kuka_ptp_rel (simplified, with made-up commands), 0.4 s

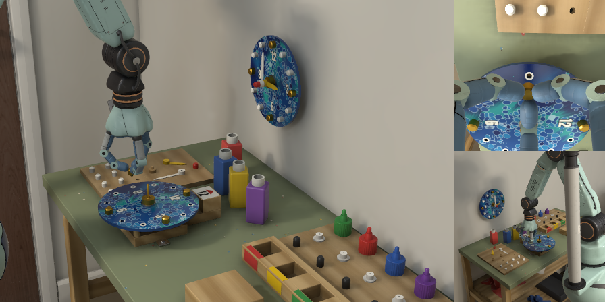R joints -5 18 129 -1 25 34, 353 31 96, 1 0 -100, 87 -49 0, 10, tips 0 -14 133, 11 6 133, -11 6 133. Torso joints 278. Base. Camera -145 -1325 779, 43 81 -41, 88 -47 1

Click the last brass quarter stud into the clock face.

PTP_REL {A1 0.05, A2 0.64, A3 0.12, A4 -0.03, A5 -0.76, A6 -0.01}
GRIP(0.0)
SET_thumb({thumb_x 0.0, thumb_y -1.7, thumb_z 1.4})
SET_index({index_x 1.0, index_y 0.1, index_z 0.5})
